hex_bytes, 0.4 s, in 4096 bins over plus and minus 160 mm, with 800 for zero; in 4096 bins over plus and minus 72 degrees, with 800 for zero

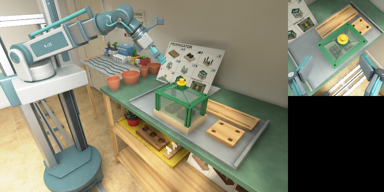R 68 213 688, 65 76 6, 9 0 -100, 96. Base. Camera 1343, -2 49 87, 100 4 0

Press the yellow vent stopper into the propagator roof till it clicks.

done
